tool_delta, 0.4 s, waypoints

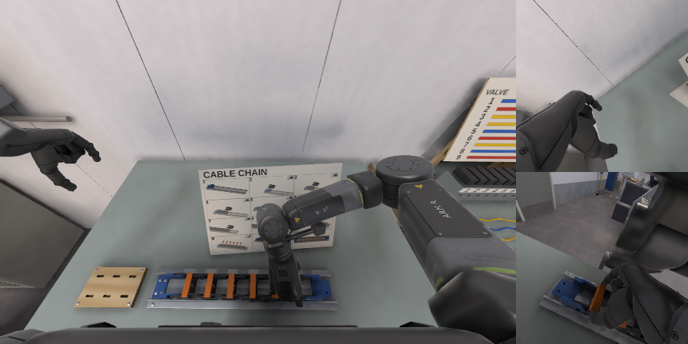R 110 562 90, 33 94 5, 0 5 -100, 35, tips 14 12 125, 14 79 125, 6 45 63, -10 42 56, -22 42 51. L -399 294 269, 0 100 1, -1 1 -100, 48, tips 15 -3 124, 15 -90 126, 7 -43 74, -10 -40 66, -22 -39 60. Base. Head 0 48. Camera 628, 0 74 67, 100 0 0

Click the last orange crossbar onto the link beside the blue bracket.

R496502505500500500485t502531494i504470493m500500501r500500500l500500500 L500500500500500500501t500500500i500500500m500500500r500499500l500500500 B500500500 E500500
